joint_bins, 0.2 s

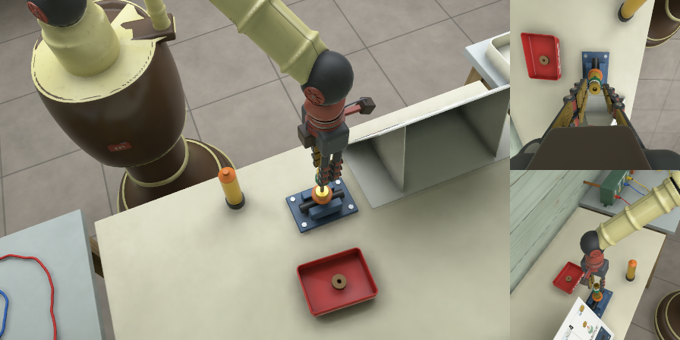R joints -48 29 25 71 0 54 124, 490 505 185, 1 0 -100, -97 -24 -1, 33. Torso joints 246. Camera 932 381 995, -50 -2 -87, 16 98 -11

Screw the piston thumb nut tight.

128 128 128 128 129 128 42 65 128
